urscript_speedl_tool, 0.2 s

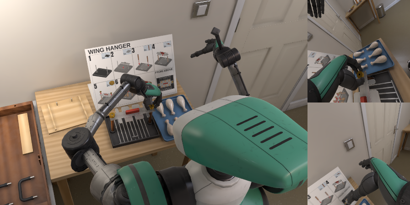R 265 826 1019, -61 64 47, 62 0 79, 96, tips 15 -12 123, 21 106 124, 4 106 125, -13 107 122, -28 104 102. L 72 1035 867, -1 100 0, -83 -1 -56, 17, tips 16 -31 124, 24 -63 125, 6 -62 124, -9 -41 58, -21 -41 52. Base. Camera 1166, 6 76 65, 100 -8 0

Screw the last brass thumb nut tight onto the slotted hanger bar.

speedl(in_tool([0.000, 0.000, 0.000, 0.00, 0.00, 0.00]), a=5) # right
rq_move(0) # right
set_thumb([0.000, 0.000, 0.000]) # right
set_index([0.000, 0.000, 0.000]) # right
set_middle([0.000, 0.000, 0.000]) # right
set_ring([0.000, 0.000, 0.000]) # right
set_little([0.000, 0.000, 0.000]) # right
speedl(in_tool([0.003, -0.005, 0.004, -0.03, -0.01, 1.81]), a=5) # left
rq_move(249) # left
set_thumb([-0.008, 0.004, -0.003]) # left
set_index([0.000, 0.000, 0.000]) # left
set_middle([0.000, 0.000, 0.000]) # left
set_ring([-0.005, -0.003, -0.004]) # left
set_little([0.000, 0.000, 0.000]) # left
set_base([0.000, 0.000, 0.00])
